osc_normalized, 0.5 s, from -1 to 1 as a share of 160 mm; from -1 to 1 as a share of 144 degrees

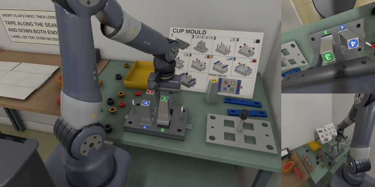R 336 -183 140, -1 0 -100, -1 100 0, 34. Base. Camera -297 -297 681, 76 24 -61, 27 -96 -5

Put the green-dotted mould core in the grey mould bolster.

[0.005, 0.000, -0.008, 0.000, 0.000, 0.000, 1.00, 0.000, 0.000, 0.000]
